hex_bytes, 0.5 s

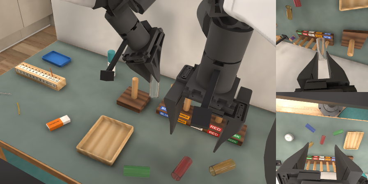R 115 344 299, -2 100 0, -89 -2 45, 75. L 59 404 543, 58 80 11, -74 47 48, 25. Camera 546, 3 64 77, 100 -5 0

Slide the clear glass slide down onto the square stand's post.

8008008008008008000006CD8CF713848533B58B4D
